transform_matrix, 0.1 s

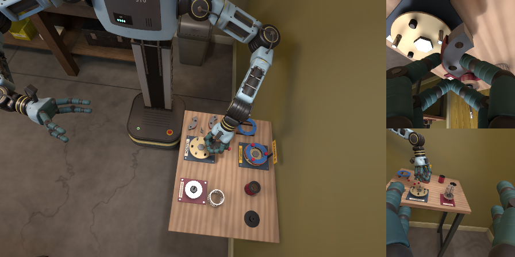R 531 -101 307, 15 99 -7, 95 -12 30, 112, tips 19 -66 131, 19 66 131, -19 66 131, -19 -66 131. L 484 360 94, 34 -25 -91, 60 80 1, 17, tips 19 16 130, 19 -17 131, -19 -5 126, -19 5 126. Base. Camera 803 239 906, -44 4 -90, -10 99 9
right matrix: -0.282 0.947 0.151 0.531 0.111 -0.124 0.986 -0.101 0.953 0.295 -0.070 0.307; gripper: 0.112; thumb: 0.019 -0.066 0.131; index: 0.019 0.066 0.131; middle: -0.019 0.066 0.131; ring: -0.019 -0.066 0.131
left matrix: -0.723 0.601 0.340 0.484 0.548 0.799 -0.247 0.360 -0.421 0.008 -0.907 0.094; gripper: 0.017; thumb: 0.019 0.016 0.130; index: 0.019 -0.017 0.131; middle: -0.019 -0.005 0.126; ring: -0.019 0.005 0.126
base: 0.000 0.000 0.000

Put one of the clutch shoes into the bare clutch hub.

right matrix: -0.283 0.947 0.152 0.531 0.111 -0.125 0.986 -0.101 0.953 0.296 -0.070 0.307
left matrix: -0.810 0.446 0.382 0.469 0.402 0.895 -0.192 0.304 -0.427 -0.002 -0.904 0.095; gripper: 0.003; thumb: 0.019 -0.006 0.119; index: 0.019 0.017 0.112; middle: -0.019 0.016 0.114; ring: -0.019 -0.014 0.114
